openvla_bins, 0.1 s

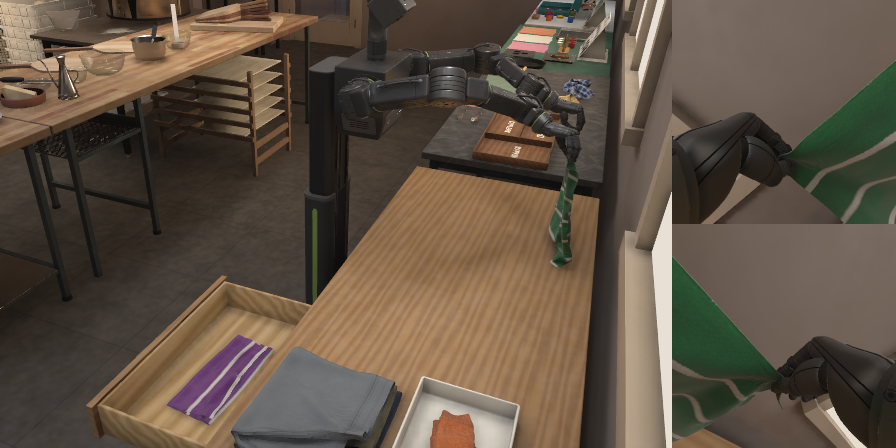R 665 -184 1675, 25 97 4, 78 -18 -60, 0, tips 14 35 106, 19 43 106, 4 40 104, -11 38 102, -23 40 92. L 760 -291 1867, 41 86 29, -82 21 53, 0, tips 13 -31 103, 18 -39 105, 4 -35 104, -10 -39 103, -24 -40 91. Base. Camera 1836, 1 -87 -49

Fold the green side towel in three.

123 131 132 128 128 128 2 128 128 128 128 128 128 128 128 128 128 128 128 128 128 128 123 131 132 128 128 128 0 128 128 128 128 128 128 128 128 128 128 128 128 128 128 128 128 128 128
